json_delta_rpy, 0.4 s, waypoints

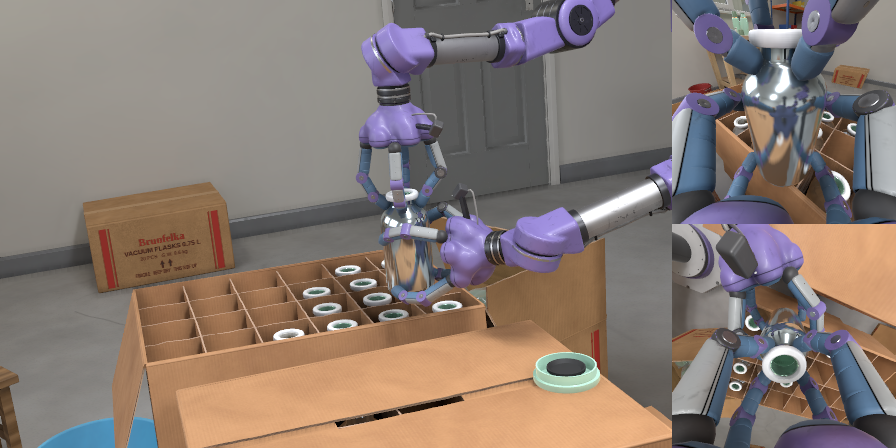R 740 -20 896, 0 -1 -100, 93 -38 0, 43, tips 0 -31 177, 31 0 177, -1 31 177, -31 1 177. L 738 -18 788, 63 -75 -19, -45 -55 70, 124, tips 0 73 179, 69 -2 178, 1 -71 179, -70 2 179. Camera 1206 1658 1356, -19 -94 -27, -97 23 -10

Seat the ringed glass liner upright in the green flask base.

{"right": {"position": {"x": 0.0, "y": 0.0, "z": 1.5}, "rotation": {"roll": 0.1, "pitch": -0.1, "yaw": 0.0}, "grip": 0.21, "thumb": {"thumb_x": 0.0, "thumb_y": -0.6, "thumb_z": 0.1}, "index": {"index_x": 0.5, "index_y": 0.0, "index_z": 0.0}, "middle": {"middle_x": 0.0, "middle_y": 0.6, "middle_z": 0.1}, "ring": {"ring_x": -0.5, "ring_y": 0.0, "ring_z": 0.1}}, "left": {"position": {"x": -0.4, "y": -0.2, "z": 0.8}, "rotation": {"roll": 0.0, "pitch": -0.4, "yaw": 0.0}, "grip": 0.56, "thumb": {"thumb_x": 0.0, "thumb_y": -5.9, "thumb_z": -0.1}, "index": {"index_x": -14.9, "index_y": 6.5, "index_z": -2.0}, "middle": {"middle_x": -3.9, "middle_y": 16.3, "middle_z": -2.0}, "ring": {"ring_x": 17.1, "ring_y": -6.1, "ring_z": -2.0}}}
